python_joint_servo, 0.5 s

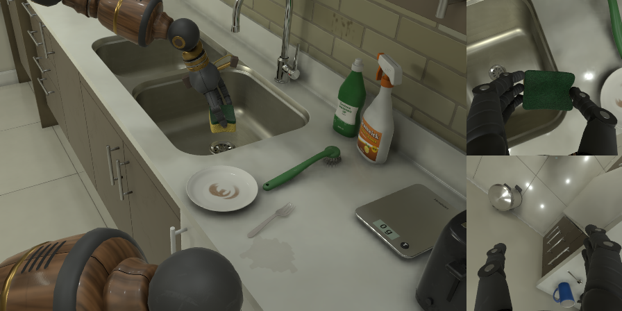R joints 52 0 61 0 -113 -90, 699 -236 1115, 0 0 -100, 0 100 0, 126, tips 0 -75 145, 23 74 147, 0 74 147, -23 74 147. L joints -13 66 89 -123 54 -67, 485 632 990, 38 14 -91, 34 -94 0, 75, tips 0 52 145, 23 -40 147, 0 -41 147, -23 -42 147. Torso joints 931. Camera 783 -490 1680, -18 79 -58, 97 25 4
right.servo_j([0.904, -0.001, 1.059, -0.001, -1.964, -1.571])
right.gripper.move(0.126)
right.move_thumb(0.000, -0.075, 0.145)
right.move_index(0.023, 0.074, 0.147)
right.move_middle(0.000, 0.074, 0.147)
right.move_ring(-0.023, 0.074, 0.147)
left.servo_j([-0.226, 1.153, 1.550, -2.149, 0.945, -1.172])
left.gripper.move(0.075)
left.move_thumb(0.000, 0.052, 0.145)
left.move_index(0.023, -0.040, 0.147)
left.move_middle(0.000, -0.041, 0.147)
left.move_ring(-0.023, -0.042, 0.147)
torso.move(0.931)

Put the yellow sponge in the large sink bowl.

right.servo_j([0.905, 0.000, 1.057, 0.000, -1.962, -1.572])
left.servo_j([-0.122, 0.930, 1.298, -2.400, 0.918, -1.017])
left.gripper.move(0.060)
left.move_thumb(0.000, 0.047, 0.145)
left.move_index(0.023, -0.038, 0.147)
left.move_middle(0.000, -0.038, 0.147)
left.move_ring(-0.023, -0.039, 0.147)
